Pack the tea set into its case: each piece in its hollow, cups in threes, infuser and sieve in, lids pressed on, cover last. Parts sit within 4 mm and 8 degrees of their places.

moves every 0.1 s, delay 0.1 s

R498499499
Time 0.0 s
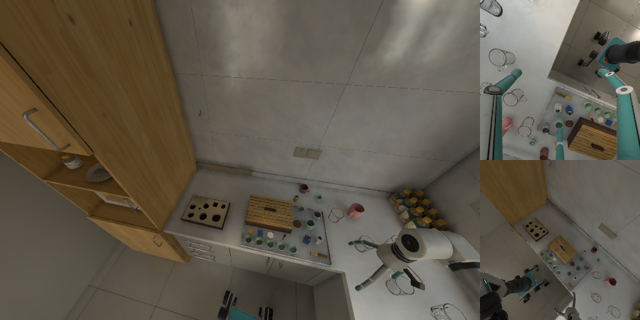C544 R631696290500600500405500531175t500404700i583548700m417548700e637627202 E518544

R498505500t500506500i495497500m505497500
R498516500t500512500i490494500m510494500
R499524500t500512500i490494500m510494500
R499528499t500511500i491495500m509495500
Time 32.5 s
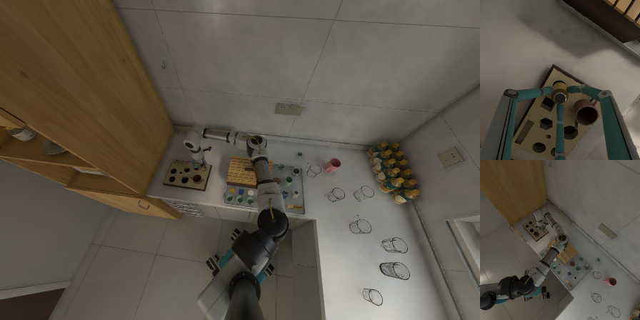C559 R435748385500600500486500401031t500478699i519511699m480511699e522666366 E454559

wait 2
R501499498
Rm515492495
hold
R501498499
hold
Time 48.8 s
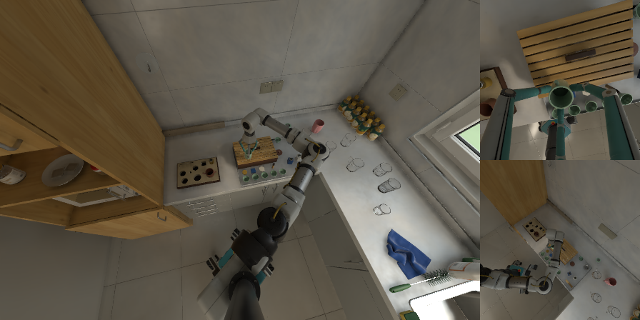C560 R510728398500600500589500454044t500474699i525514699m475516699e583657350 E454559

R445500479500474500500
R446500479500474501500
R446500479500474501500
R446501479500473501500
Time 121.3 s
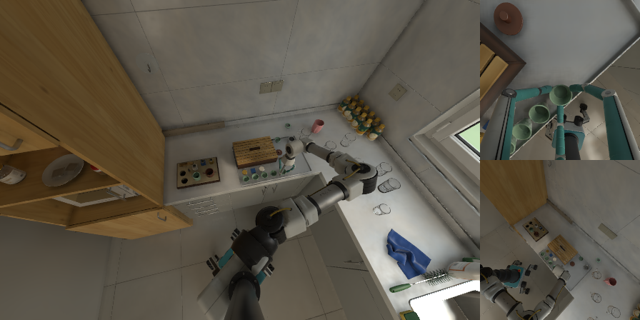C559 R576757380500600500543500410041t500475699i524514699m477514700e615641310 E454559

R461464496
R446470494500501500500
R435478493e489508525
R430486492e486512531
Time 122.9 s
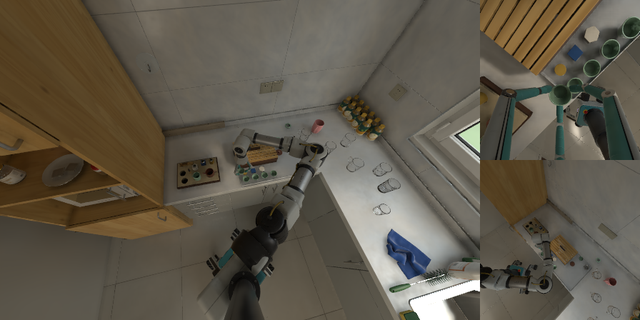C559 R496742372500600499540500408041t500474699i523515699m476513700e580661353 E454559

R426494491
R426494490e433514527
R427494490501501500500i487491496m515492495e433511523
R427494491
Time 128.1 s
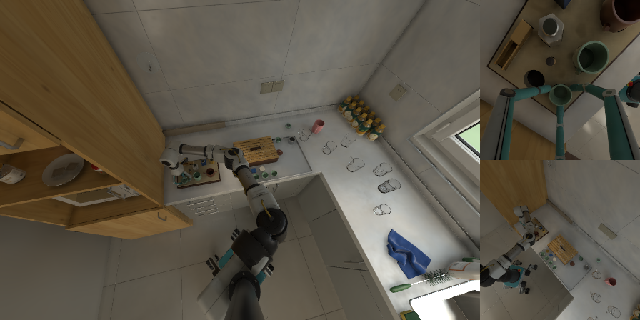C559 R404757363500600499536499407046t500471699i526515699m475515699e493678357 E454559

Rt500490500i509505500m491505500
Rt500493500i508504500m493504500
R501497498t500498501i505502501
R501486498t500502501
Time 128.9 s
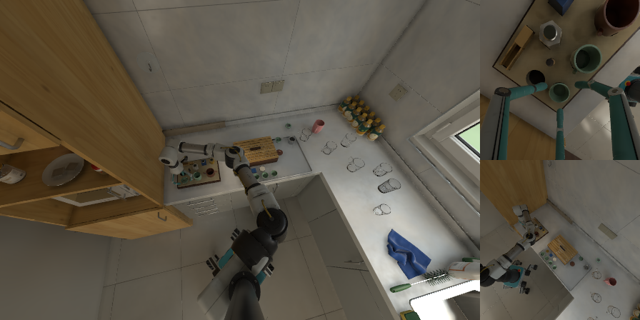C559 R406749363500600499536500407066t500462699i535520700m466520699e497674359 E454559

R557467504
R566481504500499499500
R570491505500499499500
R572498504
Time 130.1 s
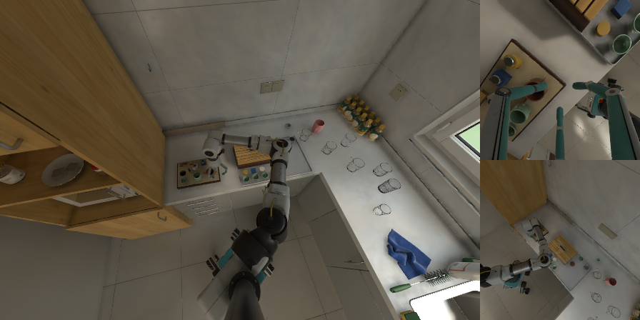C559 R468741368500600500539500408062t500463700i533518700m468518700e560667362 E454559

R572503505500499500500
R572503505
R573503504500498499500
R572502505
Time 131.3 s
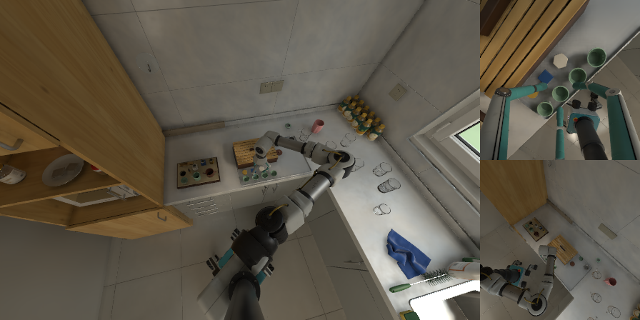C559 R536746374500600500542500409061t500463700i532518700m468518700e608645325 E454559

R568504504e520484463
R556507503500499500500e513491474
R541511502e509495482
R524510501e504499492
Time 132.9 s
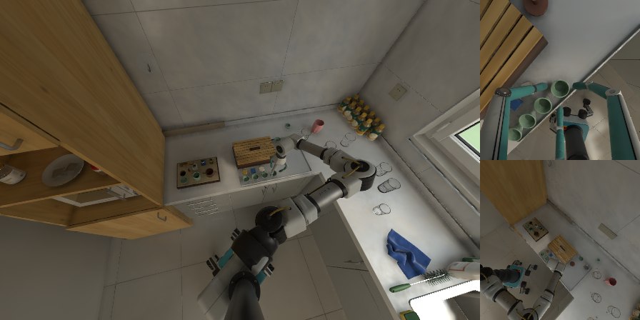C559 R560750377500600500543500410061t500463700i532518700m468518700e613640314 E454559

hold
R500510499t500503499i496498499m504498499
R500520499t500508498i490495498m509495498
R500526499t500503500i497499500m503499500
R500523500t500498501i503502501m497502501
R500515499i505503501
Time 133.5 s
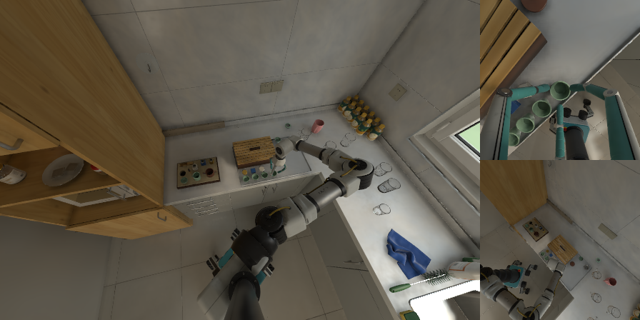C559 R560756377500600499543500410050t500467699i527516699m474516699e612641317 E454559

hold
hold
R499500499
hold
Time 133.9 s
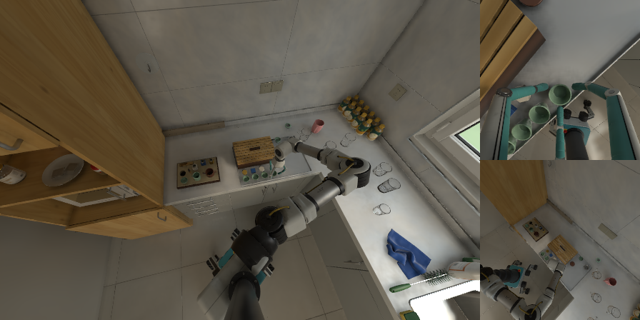C559 R560759377500600500543500410058t500465700i531518700m470518700e611641318 E454559

hold
Rt500505500i496497500m504497500
hold
Rt500505500i495497500m504497500
Rt500505500i495497500m504498500
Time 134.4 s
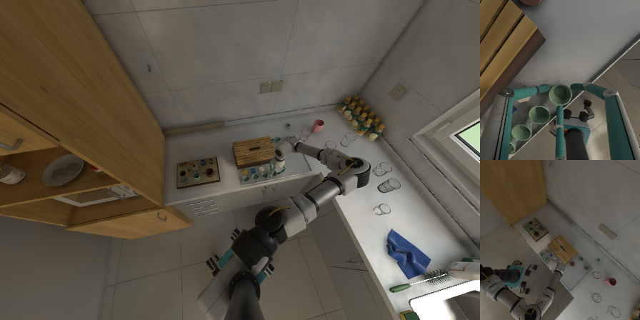C559 R560759377500600500543500410048t500470700i527515700m473515700e611641318 E454559

Rt500506500i495497500m504498500
Rt500506500i495497500m504498500
Rt500503499i496498499m504498499
Rt500506498i491495497m509495497
Rt500510496i485491495m514491495
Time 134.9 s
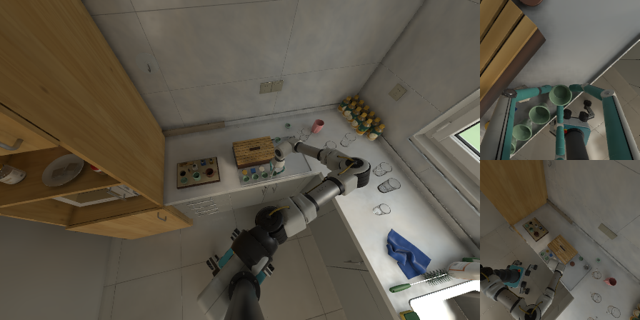C559 R560759377500600500543500410042t500473700i524514700m476514700e611641318 E454559

Rt500511497m514491496
R499493499m514492496
R499484499
R491474498
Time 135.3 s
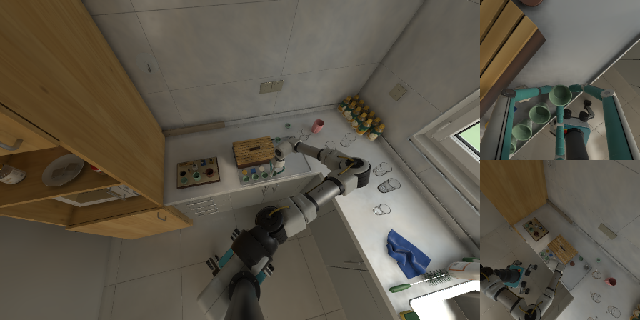C559 R560758377500600500543500410041t500474699i523513699m476514699e612641318 E454559

R477466496e500501500
R459465495e496506509
R444469494500501499500
R434478493
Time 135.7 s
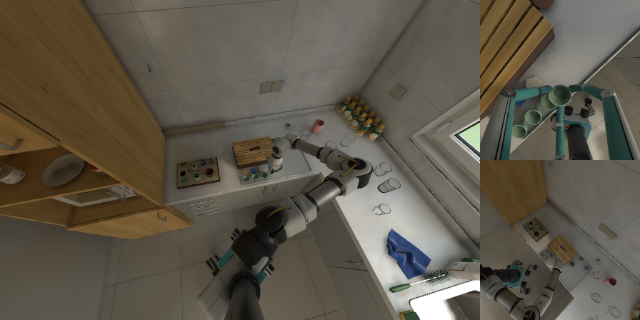C559 R550748376500600500543500410041t500474699i523513699m476514699e611642319 E454559

R428485493
R426490492500501500500
R425493492
R425494492500501501500
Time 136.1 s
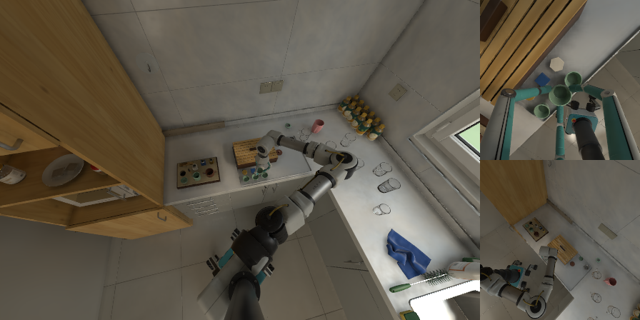C559 R528744374500600500542500409041t500474699i523513699m476514699e603648332 E454559

R424494492500501500500
R425494492500502500500
R424494491
R425494491
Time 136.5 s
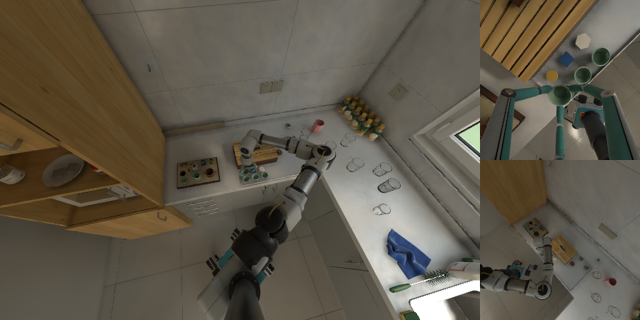C559 R504743372500600500541500409041t500474699i523513699m476514699e588657347 E454559

R425493491500501501500e442523536
R425494492e438520533
R425494492
R425494491501501500500
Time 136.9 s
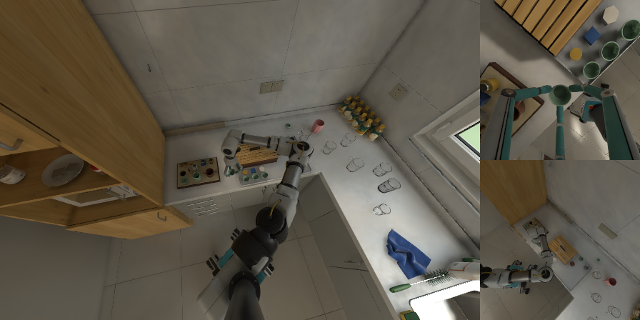C559 R480741369500600499540499408041t500474699i523513699m476514699e568665358 E454559

R425494491
R425494491501502500500
R425493491
R426493492
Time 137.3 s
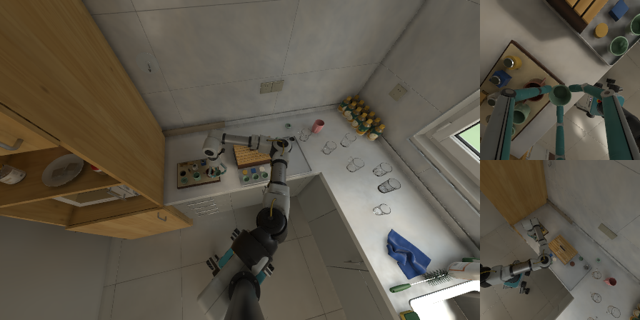C559 R457740367500600500538500408040t500474699i523513699m476514699e546670365 E454559

R426494492500501501500
R425494492
R425494491501501501500
R425496491501501501500
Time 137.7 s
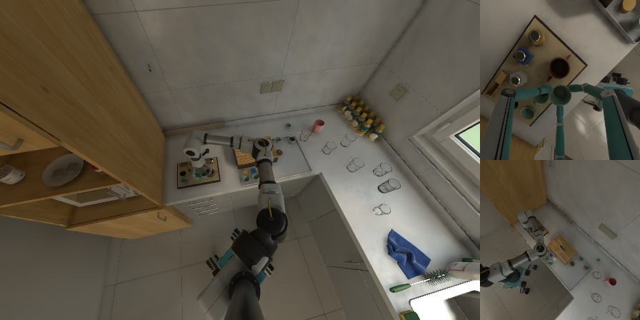C559 R434738365500600499537499407041t500474699i523513699m476514699e522672365 E454559

R426498491
R430506491501501501500
R437514493501501501500
R451521494
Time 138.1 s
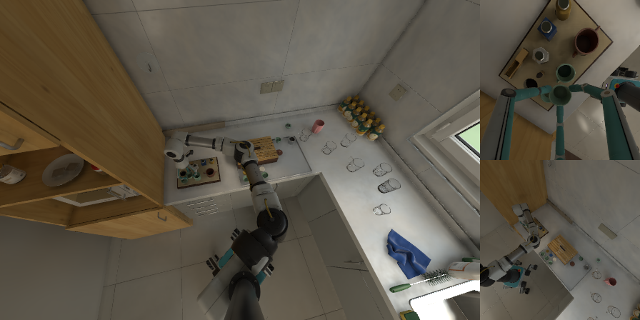C559 R412740363500600499536499407041t500474699i523513699m476514699e501672361 E454559

R468524496501501501500
R484521497
R494513498
hold
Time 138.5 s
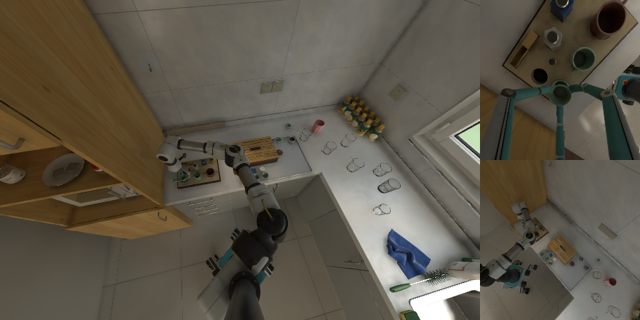C559 R404747363499600500536500407041t500474699i523513699m476514699e494675358 E454559

hold
R500499498500500500500
hold
hold
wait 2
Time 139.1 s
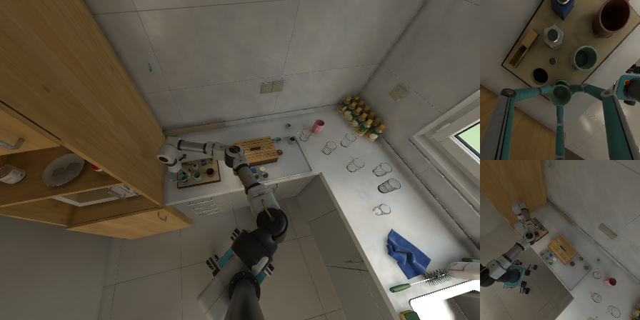C559 R404747363499600500536500407041t500474699i523513699m476514699e494675358 E454559

hold
R501499498
hold
hold
Rt500509498i485491495
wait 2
R501501499500500499500
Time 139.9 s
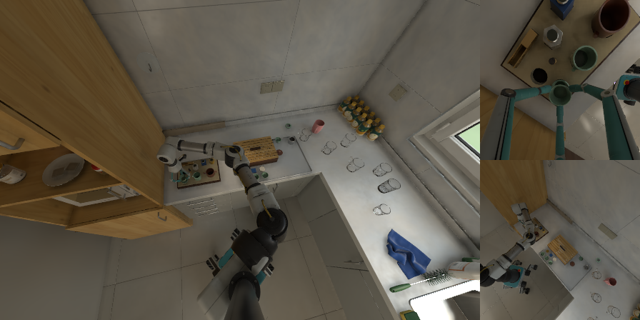C559 R404748363499600500536500407040t500474699i523513699m476513699e494675358 E454559

R501503499
R500504498
R500505498
R500509498
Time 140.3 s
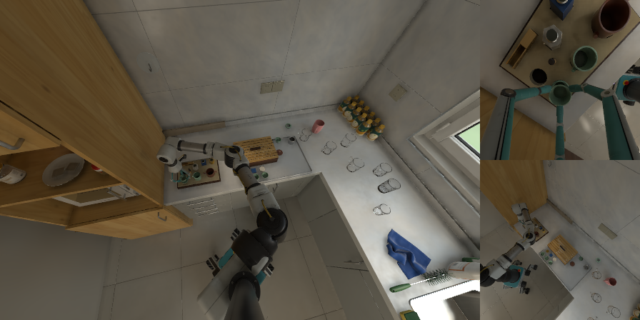C559 R404749363500600499536499407040t500474699i523513699m476513699e493676358 E454559

R500514499
R500515499
R500513499
hold
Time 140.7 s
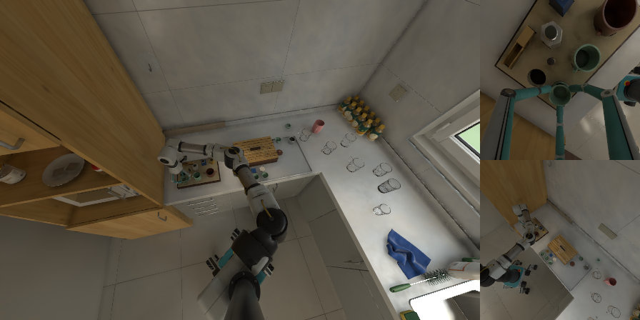C559 R404753363500600499536499407040t500474699i523513699m476513699e493678357 E454559

hold
hold
hold
R500499499
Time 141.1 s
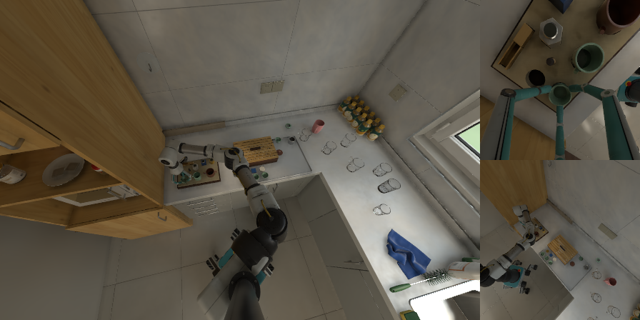C559 R404755363500600500536500407040t500474699i523513699m476513699e493678357 E454559

hold
Rt500507499i489493497m511495497
Rt500502499i496498499m504498499
Rt500499500i501500500m499500500
Rt500499500i501501500m499501500
Rt500499500i501501500m498501500
Rt500498500i502501500m498501500
Rt500494500i505503500m496503500
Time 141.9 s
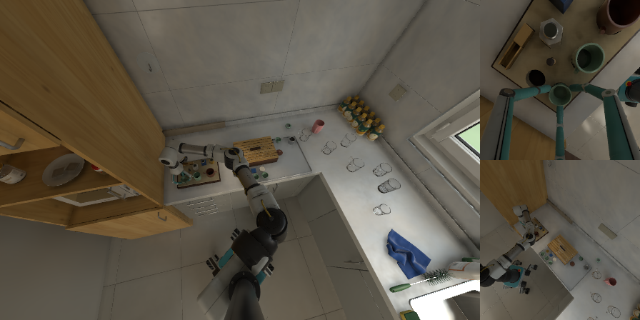C559 R404755363500600500536500407046t500471699i525515699m474515699e493678357 E454559

Rt500493500i507504500m495503500
Rt500494500i505503500
Rm497502500
R501497499
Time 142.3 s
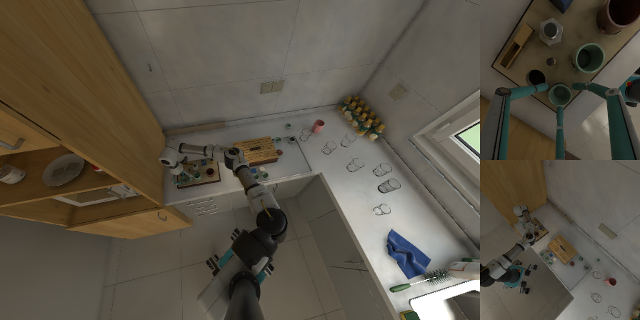C559 R404755363500600500536500407060t500464699i531518699m469518699e493678357 E454559

R502485499
R506472499
R519461500500498500500
R536459501500497500500
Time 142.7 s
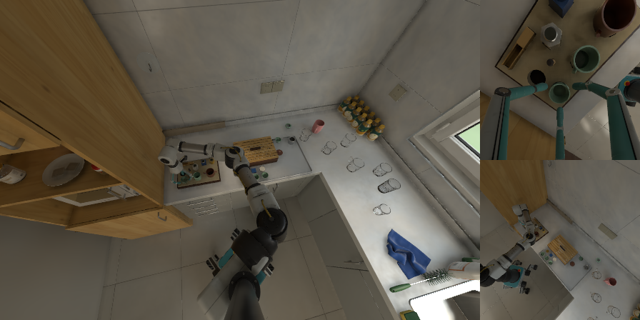C559 R406749363500600500536500407060t500463699i531518699m468519699e495676358 E454559

R553466503500495500500
R565478503500495500500e564489519
R571489504500495500500e569492516
R573496503499495499500e571496511
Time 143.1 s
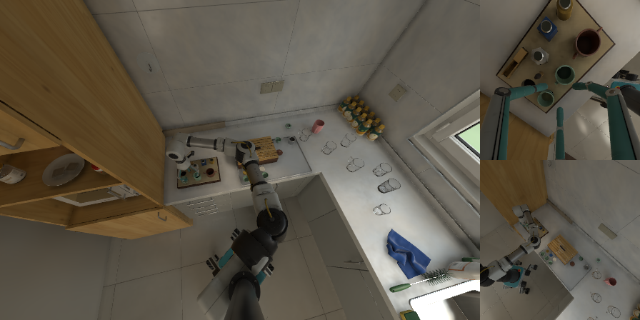C559 R424740364499600500541501409060t500463699i531518699m468519699e514672365 E454559

R574501503499495499500
R574503503499495499500
R574503503499495499500
R574502503500495499500
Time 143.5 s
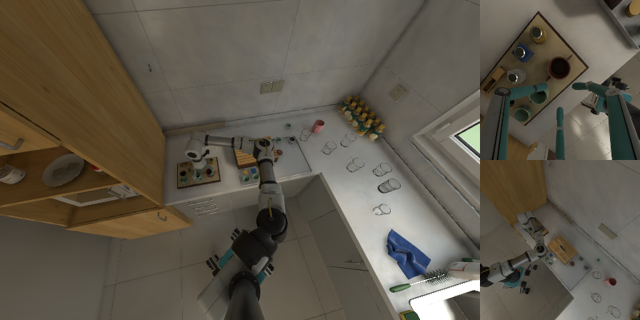C559 R447741366499600500546500411060t500463699i531518699m468519699e536671366 E454559

R574503503500495499500
R574503503500495499500
R574503503500494499500
R574503504500494500500
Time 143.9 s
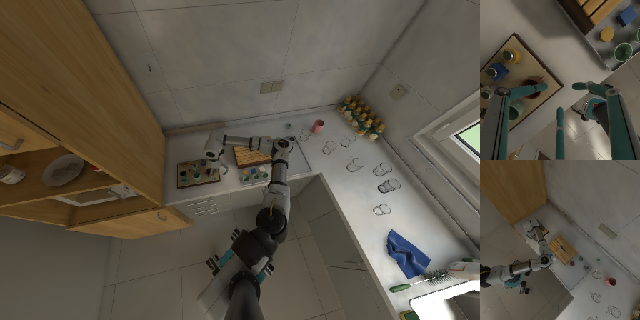C559 R470743367500600500551500414060t500463699i531518699m468519699e559668362 E454559

R574503504500495500500
R574503504499495500500
R574503503499495499500
R574502504500495499500
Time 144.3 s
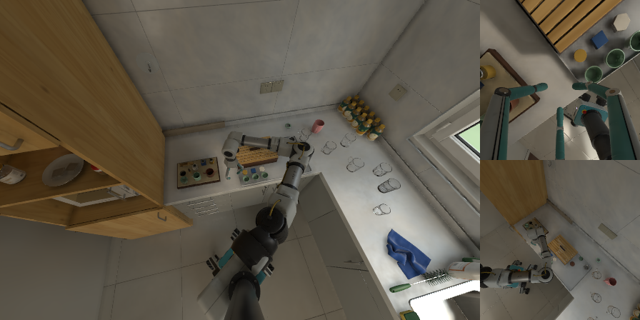C559 R493744369499600500556500417060t500463699i531518699m468519699e580662353 E454559

R574502503500495499500
R574502503500495500500
R574503504500495500500
R573503504500495500500e543472453
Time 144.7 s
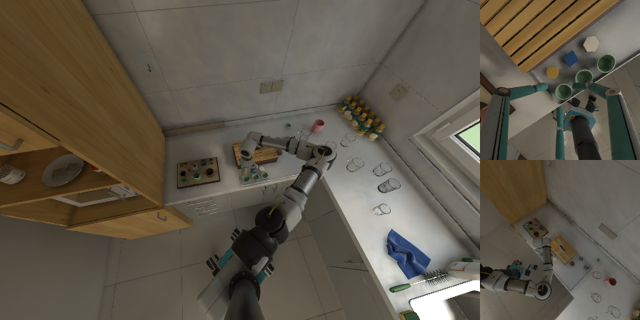C559 R516745371500600500560500420060t500463699i531518699m468519699e597652339 E454559

R572503504500495500500
R569504503500495500500
R557508502
R543511501500497500500
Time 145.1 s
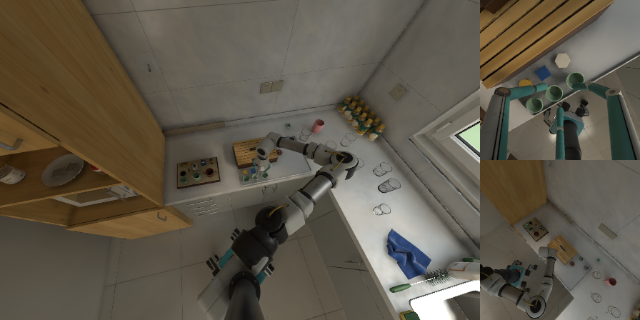C559 R537747372500600500564500423060t500463699i531518699m468519699e607644326 E454559

R525510501
hold
hold
hold
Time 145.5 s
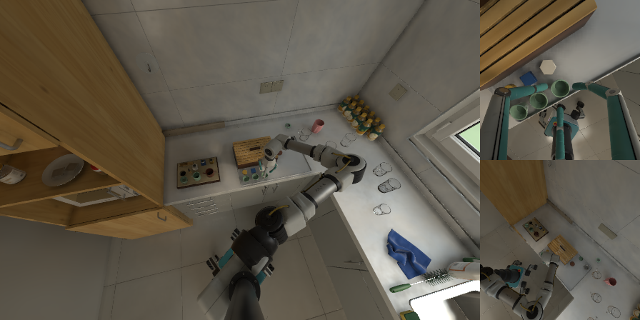C559 R544750373500600500566500425060t500463699i531518699m468519699e609642323 E454559

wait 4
R499499499
hold
hold
R499510499t500501500i499500500m501499500
R499520499t500504499i495497499m505497499
R499525499t500501500i499499500m501499500
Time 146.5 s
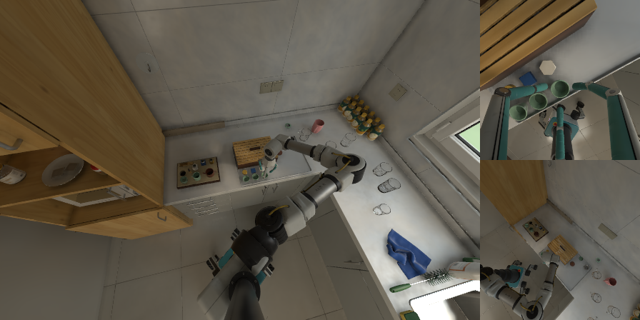C559 R544751373500600500566500424059t500464699i531518699m469518699e608643324 E454559

R500523500t500503500i496497500m504498500
R500515499t500499501i502501501m498501501
hold
hold
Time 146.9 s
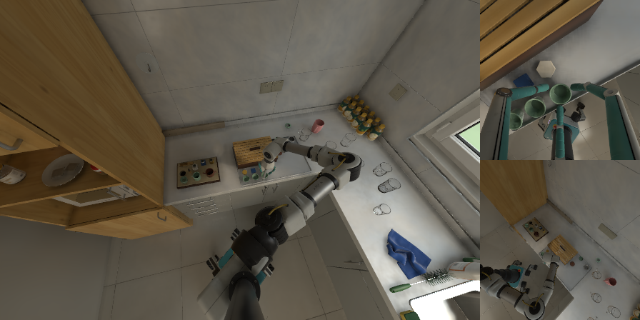C559 R543758373500600500566500424055t500466699i529516700m471517699e607644326 E454559

Rt500499500
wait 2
Rt500505500i495497500m505497500
hold
Rt500505500i495497500
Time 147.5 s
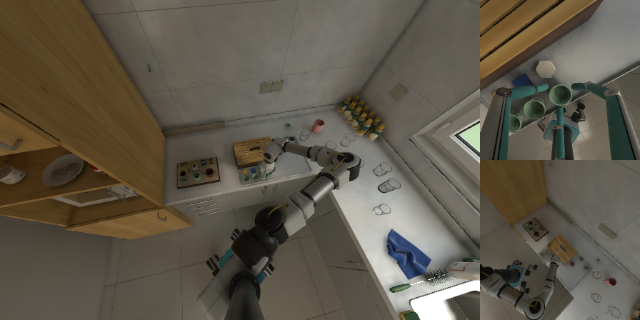C559 R543759373500600500566500424052t500467700i528516700m472516700e607644326 E454559

Rt500505500i495497500m505497500
Rt500505500i495497500
Rt500501499i498499499m502499499
Rt500504499i492496498m507496498
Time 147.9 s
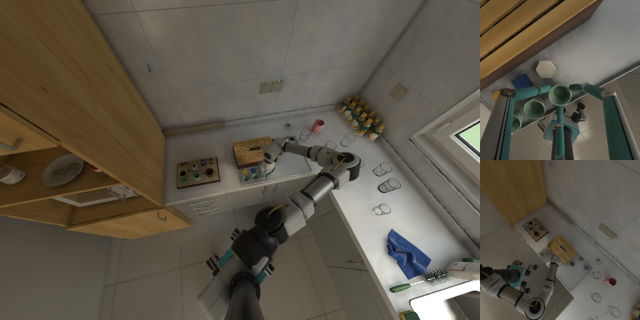C559 R543759373500600500566500424045t500472700i525514700m475515700e607644326 E454559

Rt500509498i487493496m512493497
Rt500512497i485492495m515492496
hold
R500494498
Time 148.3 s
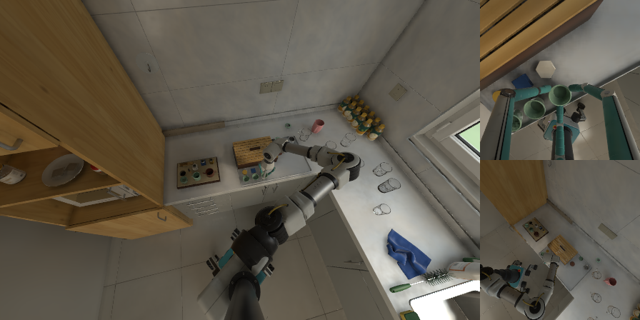C559 R543759373500600500566500424042t500473699i523513699m476514699e607644326 E454559

R500485498t500509498m514491496
R494473498501501500500i485492496e505500493
R484461498500502500500
R468458497500503500500
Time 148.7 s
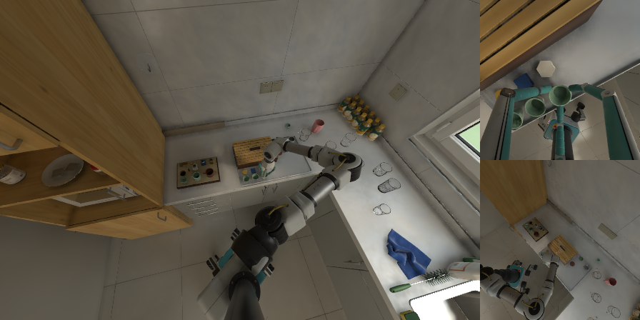C559 R543754373500600500565500424042t500473699i523513699m475514699e608644324 E454559

R452462496500504500500
R439471494500504499500
R432480494500505499500
R428488493500505500500
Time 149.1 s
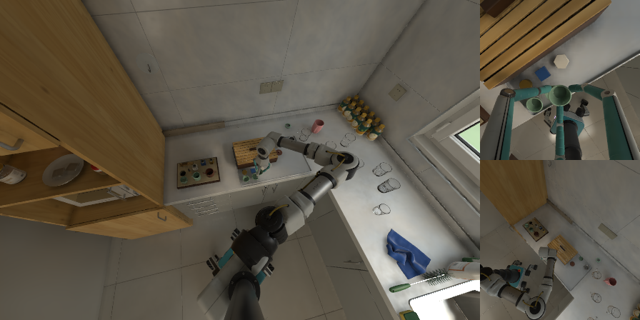C559 R528744372500600500562500422042t500473699i523513699m475514699e602648333 E454559

R427492493500505500500
R426495493500505500500
R426495493500505500500
R426496493500505500500i486492496m515492496
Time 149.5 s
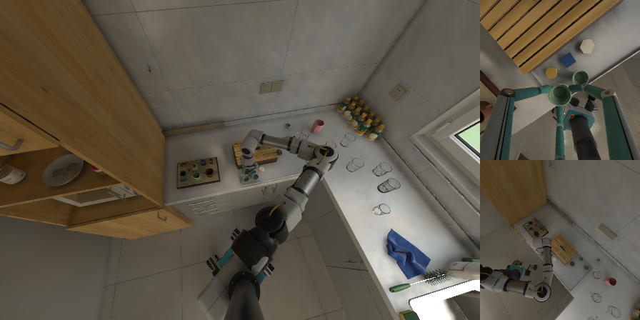C559 R505741370500600500558500418042t500473699i523513699m475514699e587658347 E454559

R427495493500505501500
R427495493501505501500
R427495493501505501500e437519528
R426496493501505500500e432515526
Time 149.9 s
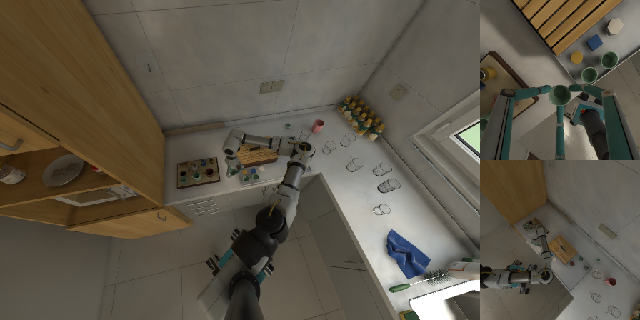C559 R483740369500600500553500415042t500473699i523513699m476514699e568666358 E454559

R427496493500505500500
R426496493500505500500
R427495492500505500500
R427495492501505501500
